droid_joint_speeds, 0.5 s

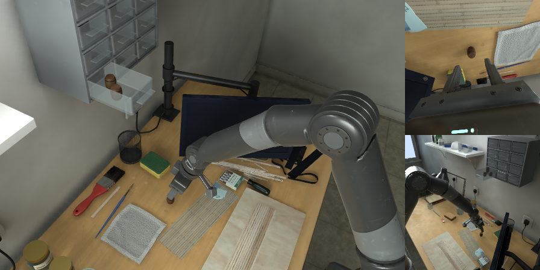R joints 9 29 0 111 8 21 -17, 643 -83 93, 33 0 -94, -1 100 0, 56. Camera 343 501 1000, 26 -66 -71, -89 -45 9

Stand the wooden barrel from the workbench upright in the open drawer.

[0.01, 0.05, 0.00, -0.01, 0.00, -0.01, -0.01, 0.49]
